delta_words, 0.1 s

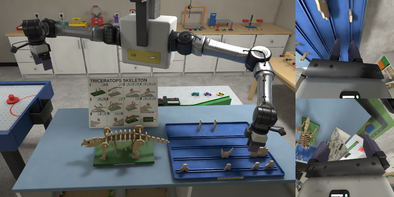R -514 394 935, 0 100 0, -73 0 69, 94. L 479 677 662, 0 100 0, -23 0 -97, 24. Base. Camera 813, 0 53 84, 100 0 0

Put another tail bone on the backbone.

R right 0 L right 50 down 6 near 9 ccw 8
